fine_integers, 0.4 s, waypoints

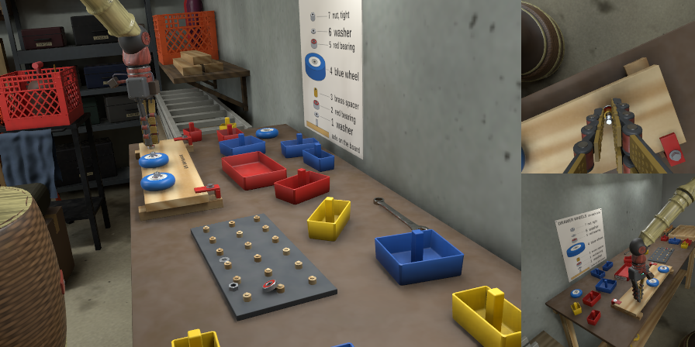R 479 423 70, 0 0 -100, 49 87 0, 10. Base. Camera 274 -959 387, 35 88 -31, 92 -39 -7
47860,42252,7009,7914,30361,-51,976,0,0,0

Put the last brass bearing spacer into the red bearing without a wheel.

47870,42236,6973,7915,30363,-45,2475,0,0,0
